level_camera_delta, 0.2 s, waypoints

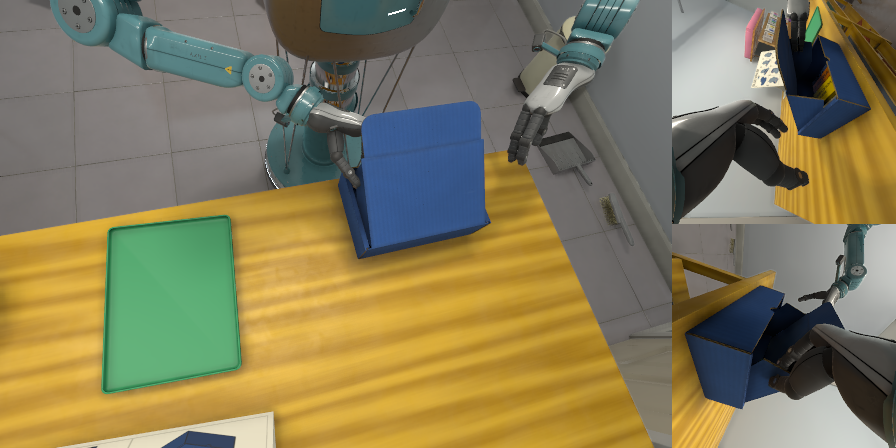R 112 512 260, 34 40 -85, 94 -16 30, 0, tips 16 33 124, 21 45 124, 5 47 123. L 410 484 326, 16 84 -52, 75 24 61, 69, tips 15 -5 125, 22 -89 126, 4 -89 125. Base. Camera 1449, 12 94 32, 99 -12 0

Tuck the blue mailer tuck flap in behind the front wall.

R501501500500500500501t504518494i498490495m499498499 L506495471520481516519t500510500i500491500m500491500 B500500500
